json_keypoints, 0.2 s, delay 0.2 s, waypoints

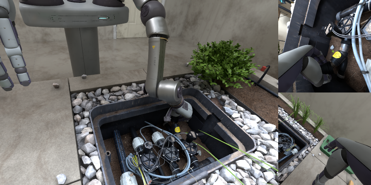R 558 -239 816, 0 0 -100, 100 0 0, 106, tips 16 -12 136, 28 115 137, 5 116 138, -18 116 134. L 569 275 428, -43 14 -89, -54 -83 14, 37, tips 16 -23 137, 25 -77 138, 5 -76 138, -11 -28 70. Camera 875 -184 967, -63 45 -63, 50 86 11
{"right": {"points": [557.6, -239.2, 936.4, 494.9, -239.2, 816.3, 620.5, -239.3, 816.4], "thumb": [16.4, -12.1, 135.7], "index": [28.4, 114.7, 137.3], "middle": [5.5, 115.7, 137.9], "ring": [-17.6, 115.8, 133.9]}, "left": {"points": [620.7, 259.3, 534.4, 553.2, 251.9, 431.5, 584.2, 299.1, 423.5], "thumb": [15.8, -22.8, 136.6], "index": [24.8, -76.8, 138.1], "middle": [5.5, -75.9, 138.1], "ring": [-11.0, -27.8, 70.2]}}

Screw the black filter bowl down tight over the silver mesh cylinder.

{"right": {"points": [557.8, -239.2, 936.3, 495.1, -239.2, 816.2, 620.7, -239.4, 816.4]}, "left": {"points": [614.3, 256.3, 524.4, 550.5, 253.6, 420.6, 573.5, 289.4, 414.4], "thumb": [19.9, -64.2, 121.7], "index": [22.7, -53.6, 131.0], "middle": [5.5, -56.5, 129.7], "ring": [-11.0, -27.8, 70.0]}}
